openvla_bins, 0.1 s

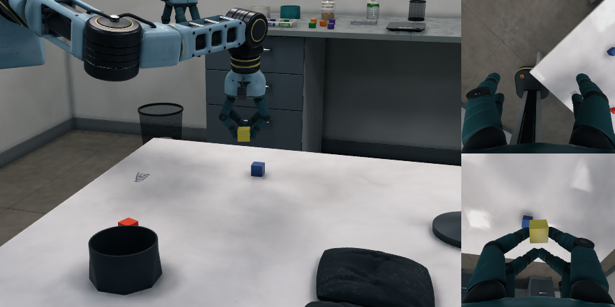R 31 -53 1359, 1 88 47, -100 -3 8, 18, tips 19 -17 130, 19 18 131, -19 5 126, -19 -5 126. L -119 -282 1569, 1 94 33, 46 29 -84, 112, tips 19 66 131, 19 -66 131, -19 -66 131, -19 66 131. Camera 505, -1 -94 -33

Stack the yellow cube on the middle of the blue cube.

133 132 134 128 137 131 8 128 128 128 128 128 128 128 129 128 128 127 128 128 128 128 128 128 128 255 128 128 128 128 128 128 128 128 128 128 128 128
